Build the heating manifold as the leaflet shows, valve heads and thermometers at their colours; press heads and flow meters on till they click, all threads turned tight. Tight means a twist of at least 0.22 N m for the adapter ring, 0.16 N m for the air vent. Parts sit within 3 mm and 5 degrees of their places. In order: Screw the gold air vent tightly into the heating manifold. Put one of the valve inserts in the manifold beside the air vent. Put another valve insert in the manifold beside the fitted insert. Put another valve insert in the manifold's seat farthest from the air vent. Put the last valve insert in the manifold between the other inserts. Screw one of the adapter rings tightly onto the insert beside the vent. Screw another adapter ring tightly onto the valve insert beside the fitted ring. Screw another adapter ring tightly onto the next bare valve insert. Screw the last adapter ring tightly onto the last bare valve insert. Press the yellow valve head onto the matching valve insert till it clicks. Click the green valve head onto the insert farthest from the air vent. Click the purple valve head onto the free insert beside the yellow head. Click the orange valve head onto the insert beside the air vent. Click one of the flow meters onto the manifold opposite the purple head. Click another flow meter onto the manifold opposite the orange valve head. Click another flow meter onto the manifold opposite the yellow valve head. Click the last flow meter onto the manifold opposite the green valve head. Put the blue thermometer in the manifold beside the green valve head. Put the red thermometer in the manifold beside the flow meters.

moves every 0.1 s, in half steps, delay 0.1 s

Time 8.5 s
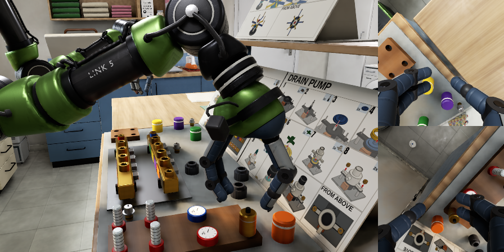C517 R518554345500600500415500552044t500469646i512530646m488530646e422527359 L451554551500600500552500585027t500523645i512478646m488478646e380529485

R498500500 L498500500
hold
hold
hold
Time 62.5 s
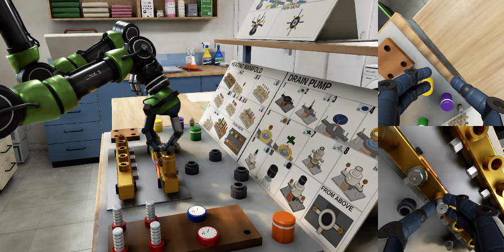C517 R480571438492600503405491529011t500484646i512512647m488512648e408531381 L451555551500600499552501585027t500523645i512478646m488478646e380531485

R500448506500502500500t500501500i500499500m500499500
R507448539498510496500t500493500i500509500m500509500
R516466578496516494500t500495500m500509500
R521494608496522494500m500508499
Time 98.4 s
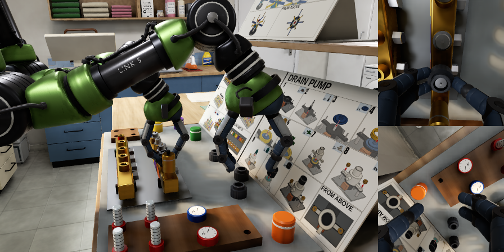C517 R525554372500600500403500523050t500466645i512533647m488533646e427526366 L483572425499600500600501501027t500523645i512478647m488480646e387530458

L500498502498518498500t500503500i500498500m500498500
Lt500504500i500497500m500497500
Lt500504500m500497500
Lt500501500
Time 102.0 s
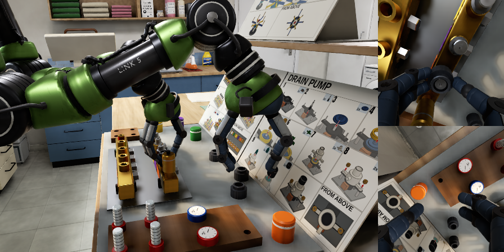C517 R525554372500600500403500523050t500466645i512533647m488533646e427526366 L483572425499600500592501539028t500524645i512479647m488478646e389529456

L500498498498596496500t500495499i500503499m500503499
L500498500498542496500t500501500i500499500m500499500
L498498500498470498500t500503500i500498500m500498500
L498498502500412500500t500504500i500497500m500497500
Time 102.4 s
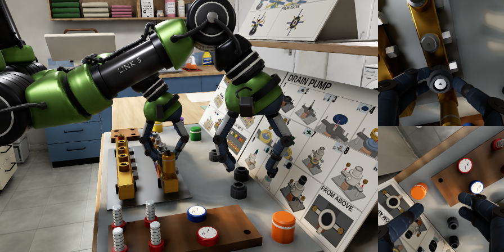C517 R525554372500600500403500523050t500466645i512533647m488533646e427526366 L483572425500600500600500490031t500525645i512477647m488476647e386530458

L498498500500376500500
L500498502500362500500t500502500
L498498502500358498500i500497500m500499500
L498498504502364498500t500496500i500505500m500504500
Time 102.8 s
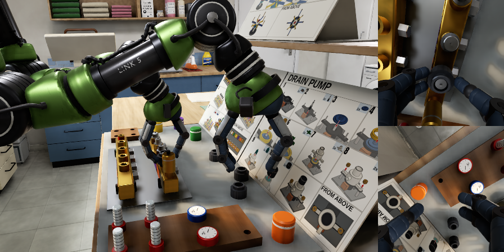C517 R525554371500600500403500523050t500466645i512533647m488533646e427526366 L483572425499600499589501546036t500528645i512475647m488474647e390529454

L498496502502404498500m500505500
L498496502502456500500t500496500m500505500
L498498502502530500500t500501500i500500499m500505500
L498498502502588502500t500499500i500502499m500501500
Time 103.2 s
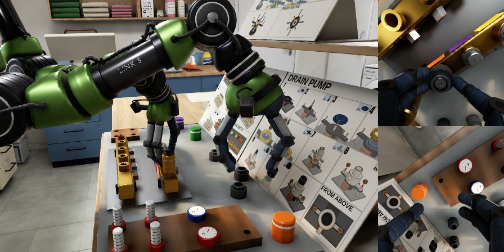C517 R525554371500600500403500523050t500466645i512533647m488533646e427526366 L483571425501600500546500589031t500525645i512477647m488477647e397525449

L498498502500624500500t500491497i500509497m500506498
L498498502500638500500t500482494i500516495m500511496
L498498502500642498500t500477491i500520493m500516494
L498498502500636498500t500484494i500514495m500512496
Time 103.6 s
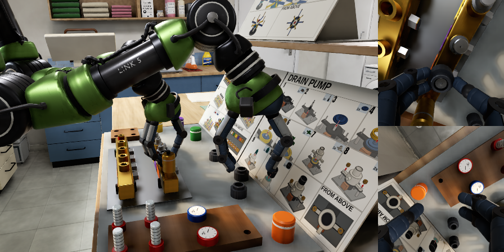C517 R525554371500600500403500523050t500466645i512533647m488533646e427526366 L483572425499600500588501548028t500524645i512478646m488480646e391528454

L500496502498596496500t500495499i500504499m500503499
L500496502498544496500t500502500i500499500m500498500
L500498502498472498500t500503500i500498500m500497500
L498498504500414500500t500504500i500497500m500497500
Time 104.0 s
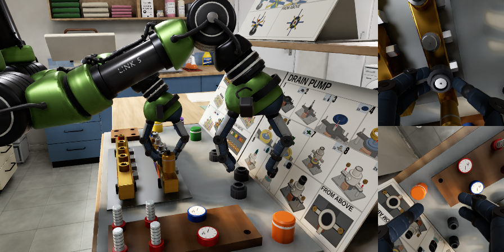C517 R525554371500600500403500523050t500466645i512533647m488533646e427526366 L483572425500600500600500490030t500524645i512476647m488479646e386531458

L498498502500376500500
L498498502500362498500
L498498502500358498500
L498498502502364498500t500498501i500505500m500504500
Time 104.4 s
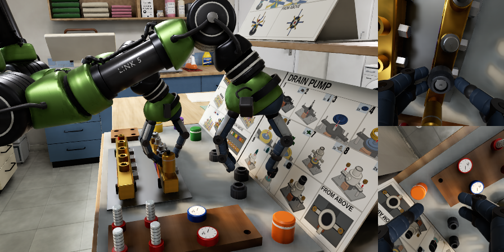C517 R525554372500600500403500523050t500466645i512533647m488533646e427526366 L483572425499600499588501547036t500528645i512474647m488476646e390529454

L498496502502404500500t500497501
L498496502502458500500t500496501i500505500m500505500
L498498502502530500500t500501500i500505500m500499500
L498500500500588500500t500495499i500504499m500504499
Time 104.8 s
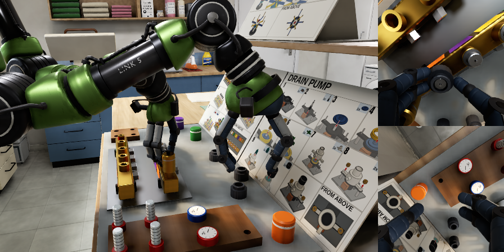C517 R525554371500600500403500523050t500466645i512533647m488533646e427526366 L483571425501600500546500589032t500526646i512477647m488477647e398525449

L498500500500624500500t500487496i500510497m500510497
L498498502500638500500t500479492i500516494m500516495
L500498502500642498500t500478491i500517493m500516494
L500498500500636498500t500484494i500513495m500512496
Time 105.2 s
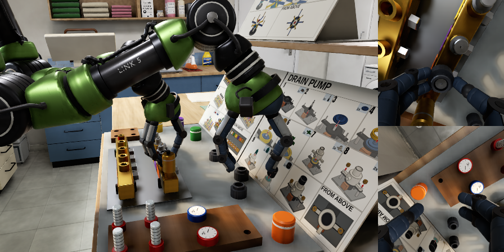C517 R525554372500600500403500523050t500466645i512533647m488533646e427526366 L483572425499600500587501549028t500524645i512479647m488480646e391529454

L500498500498596496500t500495499i500504499m500504499
L500498502498544496500t500502500i500499500m500499500
L498498502498472498500t500503500i500498500m500498500
L498498504500414500500t500504500i500497500m500497500
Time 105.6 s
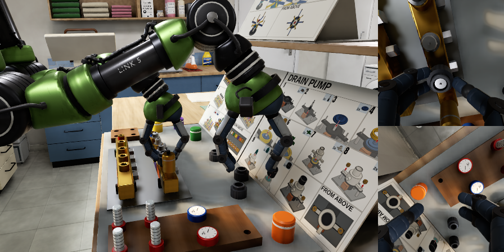C517 R525554372500600500403500523050t500466645i512533647m488533646e427526366 L483572425500600500600500490030t500525645i512477647m488479646e386530458

L498498502500376500500t500503500m500497500
L500498502500362498500t500502500
L498498502500358498500t500500501i500497500m500497500
L498496502502364498500t500497501i500505500m500504500
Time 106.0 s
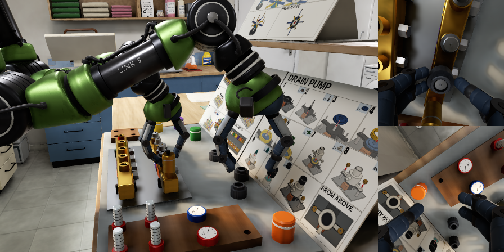C517 R525554372500600500403500523050t500466645i512533647m488533646e427526366 L483572425499600499588501547037t500529645i512474647m488475646e390529454

L498496502502404500500t500496500
L498496502502458500500t500495500
L498498502502530500500t500495500i500501500m500499500
L498498500500588500500t500499500i500502500m500501500
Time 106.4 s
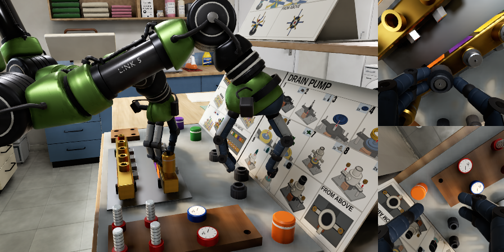C517 R525554371500600500403500523050t500466645i512533647m488533646e427526366 L483572425501600500546500589031t500525645i512477647m488476647e398525449

L498500500500624500500t500492497i500508497m500508498
L498500500500638500500t500484494i500515495m500515496
L498498500500642498500t500478491i500519493m500518494
L500498498500634498500t500483494i500513496m500513496
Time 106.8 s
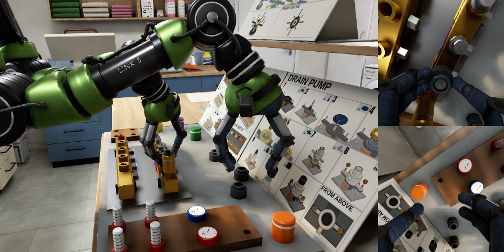C517 R525554372500600500403500523050t500466645i512533647m488533646e427526366 L483572425499600500588501548028t500524645i512479646m488478647e390529454

L500498498498596496500t500495499i500503499m500504499
Lt500501500i500498500m500498500
L498498500498516498500t500503500i500497500m500497500
L498498500t500504500i500497500m500497500
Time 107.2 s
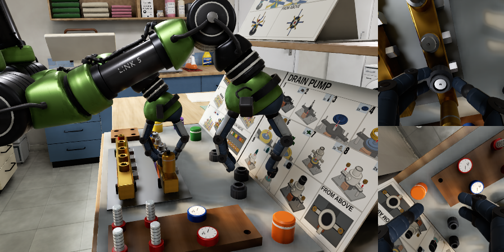C517 R525554372500600500403500523050t500466645i512533647m488533646e427526366 L483572425500600500599500488031t500525645i512477647m488476647e386531458

Lm500497500
Li500498500m500498500
hold
hold
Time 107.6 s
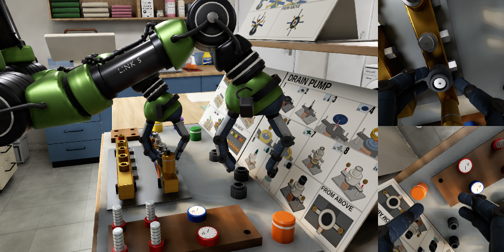C517 R525554371500600500403500523050t500466645i512533647m488533646e427526366 L483572425500600500599500488037t500528645i512474647m488473647e386531458

Li500499500m500499500
L498498502500492500500i500499500
L498500502500454500500i500499500
L496500502500410500500
L498500502500376500500
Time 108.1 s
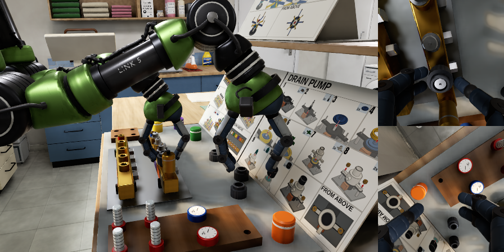C517 R525554372500600500403500523050t500466645i512533647m488533646e427526366 L483572425499600500600501509038t500528645i512473647m488473647e387530457

L498498502500362498500
L500498502502358498500
L500496502502364500500t500497500i500504500m500505500
L500496502502404500500t500496500i500505500
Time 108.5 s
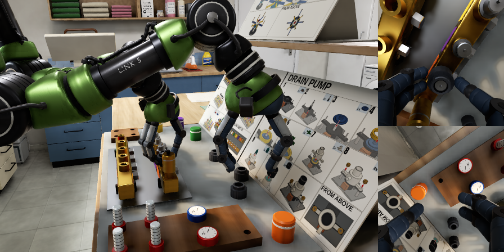C517 R525554371500600500403500523050t500466645i512533647m488533646e427526366 L483572425500600499570501571038t500528645i512473647m488473647e392528453

L498496502502458500500t500496500i500505500m500505500
L498498502502530500500t500496500i500501500m500506500
L498498500500588500500t500501500m500501500
L498500502500624500500t500492498i500507498m500506498
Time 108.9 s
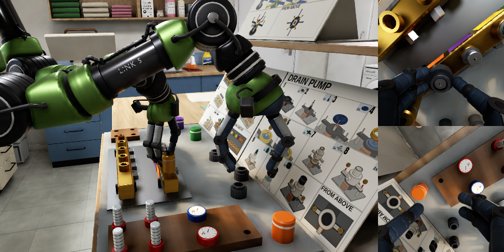C517 R525554371500600500403500523050t500466645i512533647m488533646e427526366 L483572425500600500556500583031t500525645i512476647m488478647e397525450

L498498502500638500500t500484494i500515495m500512495
L498498502500642498500t500477491i500519494m500516494
L498498500500636498500t500484494i500513496m500512496
L498498500498596496500t500495499i500504499m500503499
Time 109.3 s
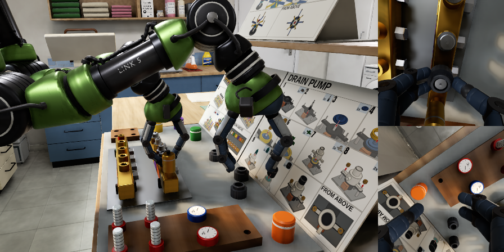C517 R525554371500600500403500523050t500466645i512533647m488533646e427526366 L483572425499600500598501520027t500523644i512477646m488480646e389529455

L498498502498544496500t500502500i500498500m500498500
L498498502498472498500t500503500i500497500m500497500
L498498504500414500500t500504500i500497500m500497500
L498498502500376500500
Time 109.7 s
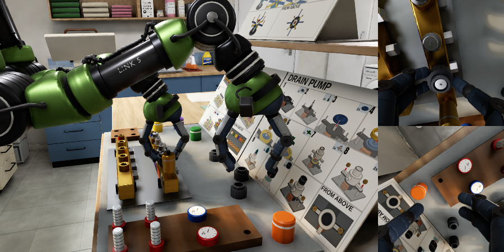C517 R525554372500600500403500523050t500466645i512533647m488533646e427526366 L483572425500600500600500501033t500526645i512475646m488477646e386531458

L500498502500362498500m500498500
L500498502500358498500
L498496502502366498500t500497501i500504500m500504500
L498496502502404500500i500505500
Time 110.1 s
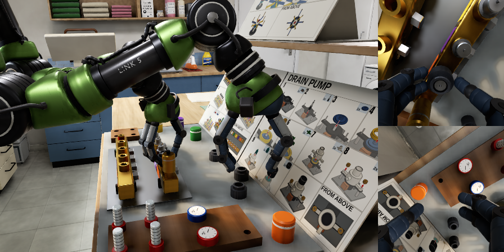C517 R525554371500600500403500523050t500466645i512533647m488533646e427526366 L483572425500600499570501571037t500528645i512473647m488475646e392528453

L498496502502458500500t500496500i500505500
L498498502500530500500t500501500i500505500m500499500
L498498500500588500500t500495499i500503499m500503499
L498500500500624500500t500486496i500509497m500510497
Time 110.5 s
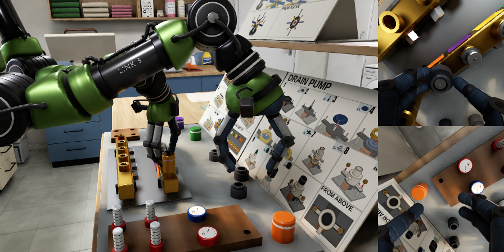C517 R525554371500600500403500523050t500466645i512533647m488533646e427526366 L483572425500600500556500583032t500526646i512477647m488477647e397525450

L498498500500638500500t500478492i500515495m500516495
L498498500500642498500t500478491i500517494m500516495
L498498500500636498500t500484494i500513496m500512496
L498498500500596496500t500495499i500504499m500503499
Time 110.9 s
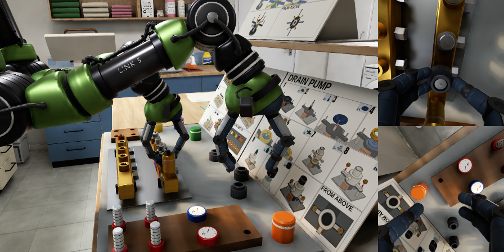C517 R525554372500600500403500523050t500466645i512533647m488533646e427526366 L483572425499600500600501510027t500523645i512478646m488480646e387530457

L498498502498544496500t500501500i500499500m500499500
L498498502498472498500t500503500i500498500m500497500
L498498502498414500500t500504500i500497500m500497500
L498500502500376500500i500497500m500497500
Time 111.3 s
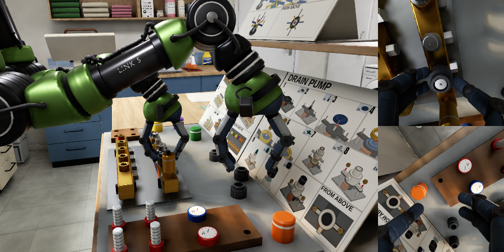C517 R525554372500600500403500523050t500466645i512533647m488533646e427526366 L483572425500600500600500501033t500526645i512476647m488477646e386531458

L500498502500362498500
L500498502502358498500i500498500m500498500
L498496502502364498500t500497501i500505500m500503501
L498496502502404500500t500496501
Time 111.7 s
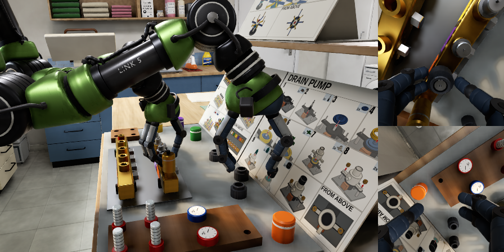C517 R525554371500600500403500523050t500466645i512533647m488533646e427526366 L483572425500600499563500578036t500528645i512474647m488475646e395526451

L498496502502458500500t500495500i500505500m500504500
L498498502500530500500t500494500i500502500m500506500
L498498500500588500500t500495499i500504499m500505499
L498498500500624500500t500487495i500511496m500510496
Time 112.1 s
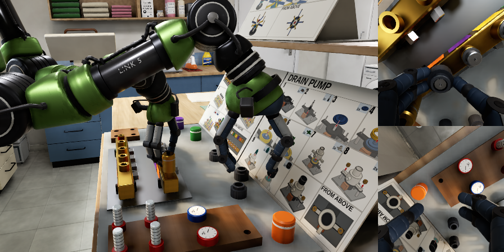C517 R525554371500600500403500523050t500466645i512533647m488533646e427526366 L483572425500600500556500583030t500525646i512477647m488477647e397525450

L498498500500638500500t500479491i500517494m500516494
L498498500500642498500t500477490i500517494m500517494
L498498498500634498500t500483494i500512496m500513496
L498496498498596496500t500495499i500504499m500504499
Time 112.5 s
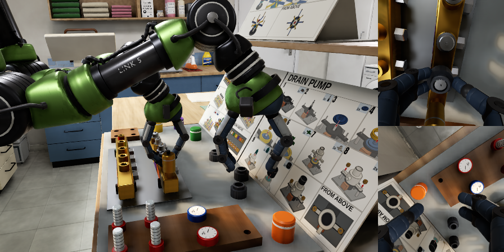C517 R525554372500600500403500523050t500466645i512533647m488533646e427526366 L483572425499600500598501519027t500523645i512479646m488478646e389529456

L498496500498542496500t500501500i500499500m500499500
L498498500498470498500t500503500i500498500m500498500
L498498502498414500500t500504500i500497500m500497500
L498498502500376500500i500497500m500497500
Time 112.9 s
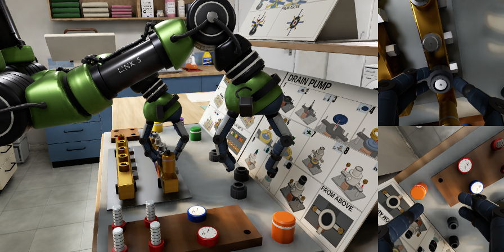C517 R525554372500600500403500523050t500466645i512533647m488533646e427526366 L483572425500600500600500501032t500526645i512477646m488476647e386531458

L500498502500362500500t500502500i500497500
L500498502502358498500m500498500
L500498502502364498500t500496500i500504500m500505500
L498496502502404498500t500495500
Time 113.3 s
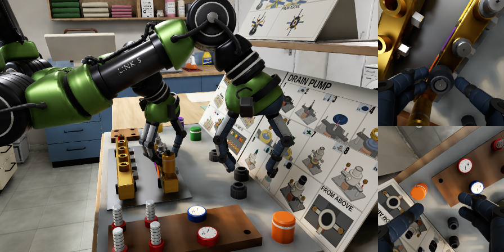C517 R525554371500600500403500523050t500466645i512533647m488533646e427526366 L483572425500600499563501578036t500528645i512475646m488474647e395526451

L498496502502456500500t500495500m500506500
L498498502500530502500t500500501i500499500m500506500
L498500502500588502500t500496499i500503499m500504499
L496500502500624500500t500487496i500510497m500509497
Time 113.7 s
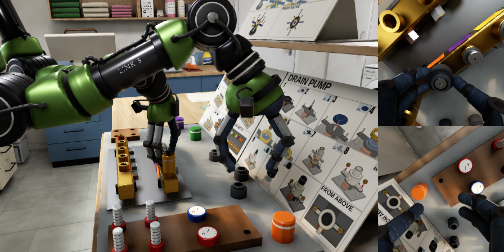C517 R525554371500600500403500523050t500466645i512533647m488533646e427526366 L483572425500600499556500583031t500526646i512476647m488479647e397525450

L496498502500638498500t500479492i500517495m500514495
L498498502500644498500t500477491i500519494m500516494
L498498502500636498500t500483494i500514496m500511496
L498498502500598496500t500495499i500504499m500503499
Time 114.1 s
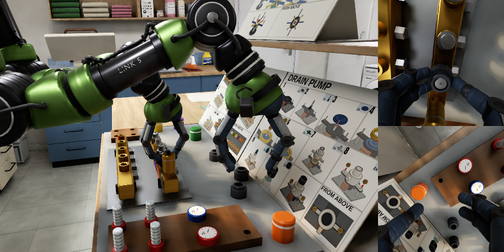C517 R525554371500600500403500523050t500466645i512533647m488533646e427526366 L483572425499600500599501510027t500523645i512477646m488480646e387530457

L498498502500544496500t500502500i500499500m500499500
L498498504500474498500t500503500i500498500m500497500
L497500508500416500500t500504500i500498500m500496500
L497500508498378500500t500503500i500497500m500496500
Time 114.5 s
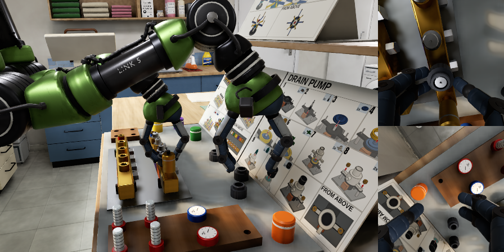C517 R525554371500600500403500523050t500466645i512533647m488533646e427526366 L483572425499600500600500509033t500527645i512474647m488477647e387530457

L500498504500362498500i500498500
L500496502500358498500m500496500
L500496500502364498500t500496500i500505500m500505500
L498496500502404500500m500505500
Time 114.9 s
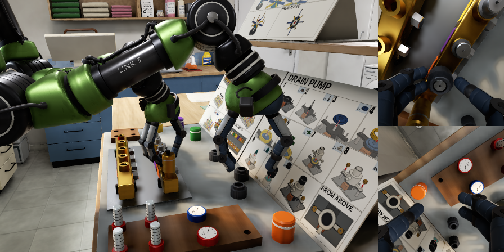C517 R525554372500600500403500523050t500466645i512533647m488533646e427526366 L483572426500600499570501571038t500528645i512473647m488474647e392528453

L498498502502458500500t500496500i500505500m500505500
L498498502502530500500t500501501i500506500m500500499
L498498502500588500500t500496499i500504499m500504499
L496500502500624500500t500487496i500510497m500511497
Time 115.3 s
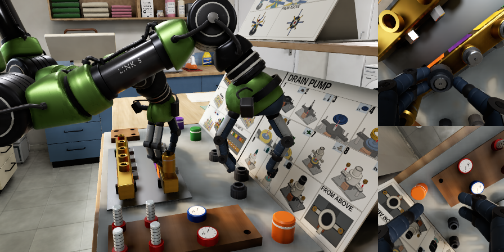C517 R525554371500600500403500523050t500466645i512533647m488533646e427526366 L483572425500600500555500583032t500526646i512477647m488477647e397525450

L498498502500640500500t500479492i500516494m500516495
L498498502500644498500t500478491i500517494m500517494
L500498498500636498500t500483494i500511496m500513496
L500500500500598496500t500495498i500504499m500503499
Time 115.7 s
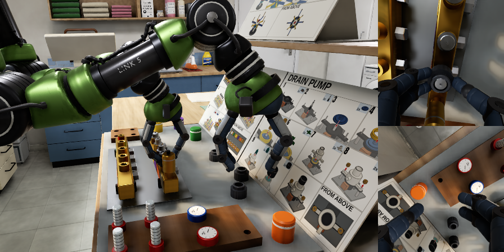C517 R525554372500600500403500523050t500466645i512533647m488533646e427526366 L483572425499600500598501520026t500523644i512478646m488481646e389529455

Lt500502501i500501500m500496501
Lt500504501i500501500m500494501
Lt500504501i500500499m500493501
Lt500503500
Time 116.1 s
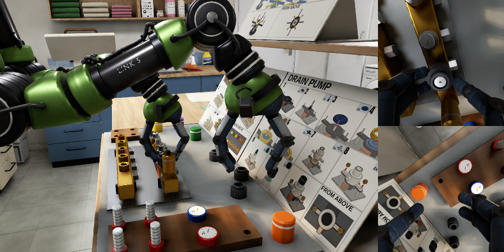C517 R525554371500600500403500523050t500466645i512533647m488533646e427526366 L483572425500600500599500488033t500526645i512474647m488477647e386531458

Lt500501500
hold
L496498500
L496498500500476500500
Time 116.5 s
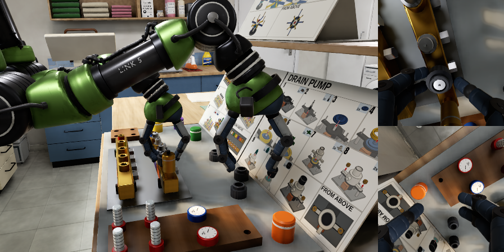C517 R525554372500600500403500523050t500466645i512533647m488533646e427526366 L483572425500600500599500488036t500528645i512474646m488474647e386531458

L496498502500430500500
L498498502500390500500i500499501m500499500
L498498502500366500500t500501500
L500496502500360498500
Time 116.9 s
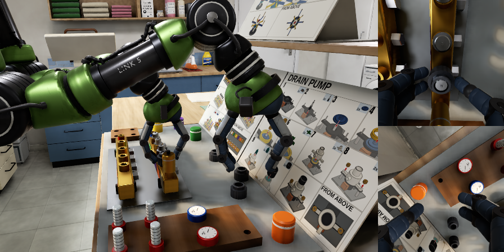C517 R525554372500600500403500523050t500466645i512533647m488533646e427526366 L483572425499600499593501537037t500528645i512473647m488474647e389529455

L498496502502358498500m500499500
L498496502502382498500t500496500i500506500m500505500
L498496502502428500500
L498498502502494502500t500496500i500506500m500505500
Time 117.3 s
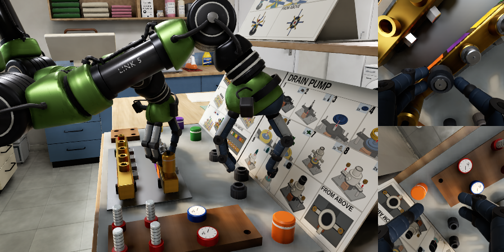C517 R525554371500600500403500523050t500466645i512533647m488533646e427526366 L483572425501600500547500588032t500526645i512477647m488476647e397525449

L498498502500562502500t500501500i500501500m500506500
L498498502500608500500t500496499i500505499m500504499
L498500502500632500500t500487496i500512496m500509497
L498500502500642498500t500479492i500518493m500513495
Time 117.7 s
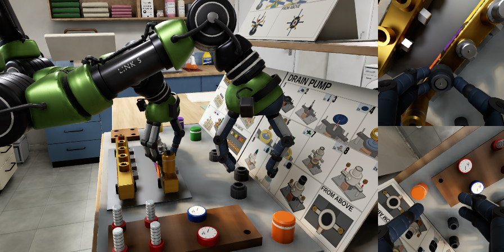C517 R525554371500600500403500523050t500466645i512533647m488533646e427526366 L483572425499600499576501565030t500525645i512477647m488479647e394527451

L498498500500644498500t500477491i500518493m500516494
L500498500500620496500t500488497i500508498m500508498
L500498504500574496500t500501500i500500501m500497501
L499500508500508496500t500503501i500501500m500494501
